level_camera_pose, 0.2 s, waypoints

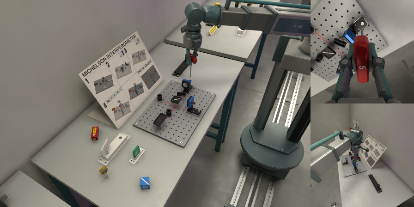R 138 615 946, 0 100 0, 92 0 38, 15. Base. Camera 800, -4 68 73, 100 6 0
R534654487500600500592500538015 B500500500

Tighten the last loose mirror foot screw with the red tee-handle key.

R535645483500600500575500566000
